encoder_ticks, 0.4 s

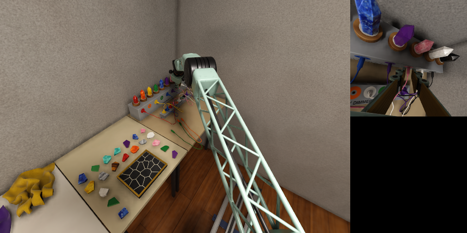R joints -7 71 40 -11 33 -42, 1303 131 123, 58 -3 -81, 67 -55 50, 22. Torso joints 155. Base. Head -2 40. Camera 66 207 774, 77 -3 -64, -4 -100 0
1963,2859,2507,1927,2428,1572,22,155,0,0,2048,2024,2502

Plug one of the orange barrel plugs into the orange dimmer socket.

1982,2810,2570,2062,2445,1597,22,155,0,0,2048,2025,2502
